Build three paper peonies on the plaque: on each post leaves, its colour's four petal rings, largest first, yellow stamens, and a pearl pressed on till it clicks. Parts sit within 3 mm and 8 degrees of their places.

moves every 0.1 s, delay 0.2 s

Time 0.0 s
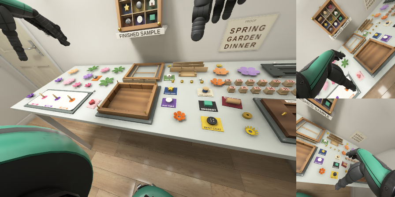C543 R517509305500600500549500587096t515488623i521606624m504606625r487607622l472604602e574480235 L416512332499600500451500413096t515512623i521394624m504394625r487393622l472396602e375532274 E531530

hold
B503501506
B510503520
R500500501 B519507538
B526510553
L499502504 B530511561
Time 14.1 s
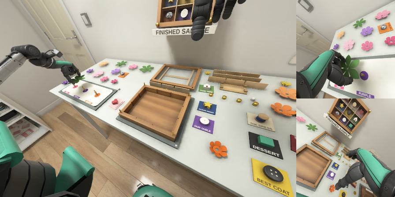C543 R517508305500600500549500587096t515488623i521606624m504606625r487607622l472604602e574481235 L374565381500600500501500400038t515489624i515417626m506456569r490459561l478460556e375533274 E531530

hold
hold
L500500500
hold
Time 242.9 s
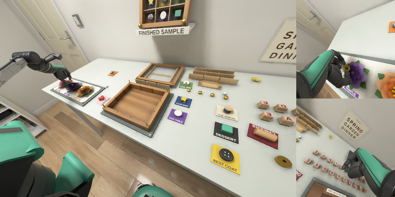C544 R612547290500600500550500587000t508550618i519542621m506544565r490543557l478542552e613524187 L358571385500600500529500404014t517475607i518435608m506456568r490459561l478460555e377531278 E531530

Rt504492503m500500503r500499502l501499502
Ri500507503r500499503l501499503 L501500498
Rm500499503r500499503l501499502 L504500494500500499500
Rt502509497i501491496m500499502l500499502 L506501491
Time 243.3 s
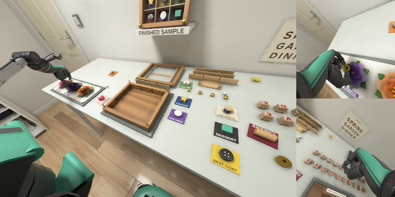C544 R612547290500600500550500587000t511540621i519551625m506545565r490542558l478541552e613524187 L358571385500600500529500404014t517475607i518435608m506456568r490459561l478460555e376531278 E531530

Rt503519492i503479489m500500501r499500500l500499500 L506501492500501499500
Rt504522490i504477487m500501498r500501498l500501499 L505501494499501499500
Rt503513495i502486493m500500497r500501497l501501498 L503501497
Rt504504499i503496499m500500497l501501498 L501503499500500499500
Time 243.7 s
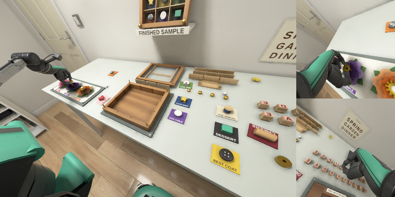C544 R612547290500600500550500587000t511542621i517548624m506544567r490542560l478540554e613524187 L360572382501600500528499404014t517475607i518435608m506456568r490459561l478460555e375531274 E531530

Rt504495502i502505502m500500497r500501497l500501498 L500507499
Rt503495501m500501499r500501499 L500508499
Rm500500501r500500501l500500501 L500506500
Rt502503499i500496498m500500504r500499503l501499503 L500504500
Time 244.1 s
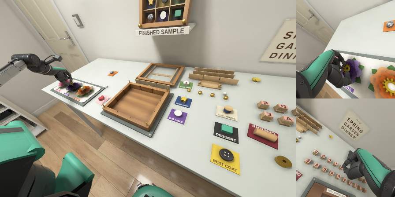C544 R612547290500600500550500587000t512541621i519551625m506544563r490543556l478542551e613524187 L361574381502600499528499404014t517475607i518435608m506456568r490459561l478460555e375531274 E531530

Rt503514495i502485493
Rt504523490i503477487m500500501r500500501l500499500
Rt503518493i500483491m500500497r500501497l500500498
Rt502503500i497499500r500501497
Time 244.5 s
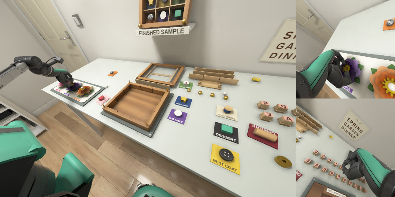C544 R612547290500600500550500587000t513544620i525545623m506544567r490542559l479541554e613524187 L361575381503600500528499404014t517475607i518435608m506456568r490459561l478460555e375531274 E531530

Rt504492504i500507504m500500497l500501498
Rt504489504i500511505m500501498r499501498 L500499500i500501499
Rt504490503i500509504m500500501r499500501l500500501 Lt501500500i500501500
Rm500500503r500499502l501499502 L500498500t500501500i500499500
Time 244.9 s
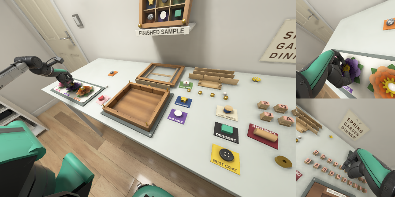C544 R612547290500600500550500587000t509548619i519543622m506544563r490543556l478541551e613524187 L361575381503600499528499404014t517475607i518435608m506456568r490459561l478460555e375531274 E531530

Rm500499504r500498503l501499503 Lt500502500i500498500
Rt502497501m500499503r500499503 L504494499t499503500i500497500
Rt502509497i502490495m500499502l500500502 L512488497500502500500t499506500i499493500m500500502r500500502l500500501
Rt503519492i503480489r500500501l501500500 L526486493500506500500t499504500m500500504l501501503
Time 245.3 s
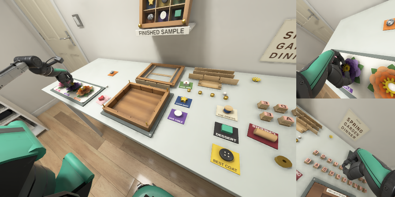C544 R612547290500600500550500587000t513539621i519552626m506544566r490542559l479540553e613524187 L361575381503600499528499404016t517476607i518433608m506456568r490459561l478460555e375531274 E531530

Rt504522490i503478487m500501498r500501498l500501499 L541491490500510501500i499495500m500500504r500501503e496501489
Rt503513495i501487493m500500497l500501498 L552496489500511501500m500500503r500500502l501501503e497503490
Rt505503499i503497499m500500497r500501497l500501498 L555497489500512500500m500500502r500500502l500500502
Rt504494502i502506503m500500497l500501498 L555500488500512500500r500500502
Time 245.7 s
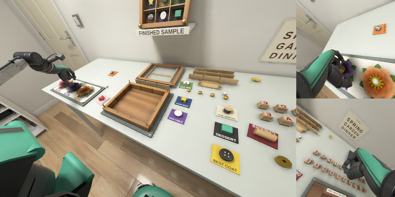C543 R612548290500600500550500587000t509544620i518546623m506544566r490542559l478541554e613525187 L374571379502600500518499402024t516481607i517426608m506457572r490460564l479461558e374532270 E531530

Rm500501499l500500499 L555497489500512499500m500500501l500500501
Rm500501501r500499501l501499501 L554498488500512499500
Rt502502500i500496499m500500504r500499502l501499502 L555498488500513499500
Rt503514495i502485493r500499502l501499502 L555499488500513500500e501503506
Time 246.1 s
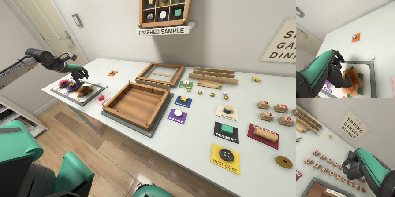C544 R612547289500600500550500587000t512539621i520552626m506544563r490543557l478542552e613524187 L397570373501600500501500400024t516481607i516426608m506457574r490460566l479461559e373530268 E531530

Rt504523490i503476486m500500501l500500501 L555500488500512500500e502503509
Rt503518492i500483490m500500497r500501498l500501498 L554499489500512500500e504502514
Rt502503499i497499499l500501498 L554500488500512500500
Rt504492504i500508504m500500497r500501497l500501498 L555498489500512499500
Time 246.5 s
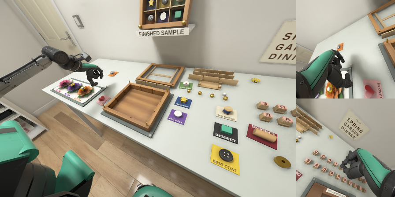C543 R612548290500600500550500587000t511550617i521540620m506544566r490542559l478541553e613525187 L421570369501600500483500401024t516481607i516426608m506457574r490460566l479461560e375532272 E531530

Rt504489505i500511506m500501498l500501498 L555499488500512500500
Ri500509505m500500501r500500501l501500500 L555499488500512500500
Rt503491503m500500503r500499502l501499502 L554499488500512500500
Rt504493502i501506502m500499504r500499503l501498503 L554499488500512500500
